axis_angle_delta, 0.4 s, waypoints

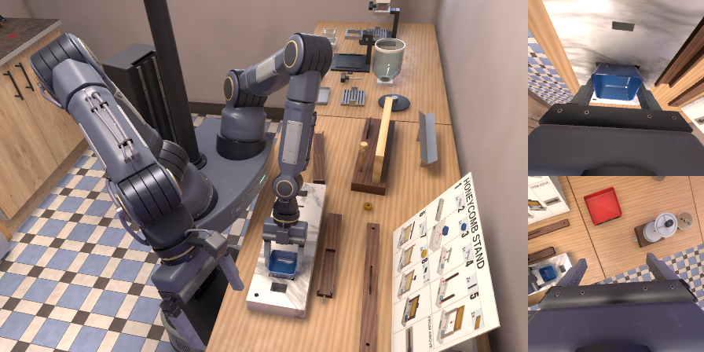R 406 -474 383, 40 -9 -91, 1 -100 10, 110. L 345 -140 64, 11 -42 -90, 96 27 0, 74. Base. Camera 676 -732 981, -40 64 -66, 88 48 -6

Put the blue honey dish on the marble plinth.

right position: 0.1 0.1 0.0
left rotation: 0.50 0.83 0.23 0.7; gripper: 9.3
base: 0.1 0.0 -0.1
